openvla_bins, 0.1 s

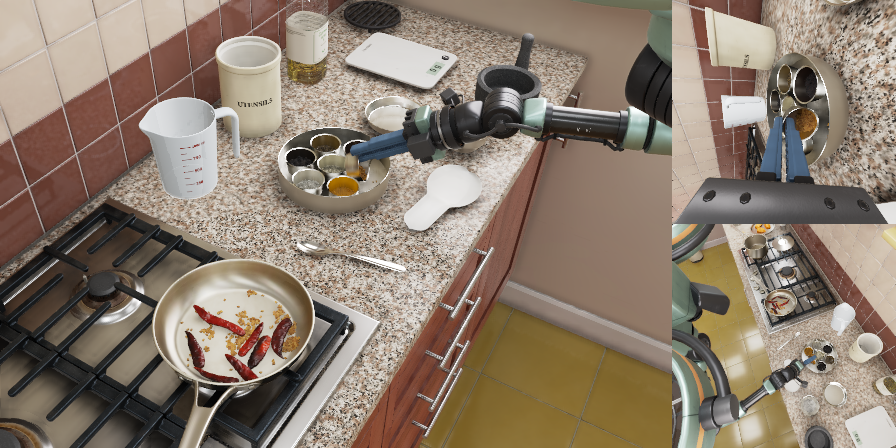R 40 -118 1161, -86 20 47, 45 73 52, 4. Camera 772, 3 -73 -68

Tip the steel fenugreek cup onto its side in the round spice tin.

127 129 130 130 124 134 13
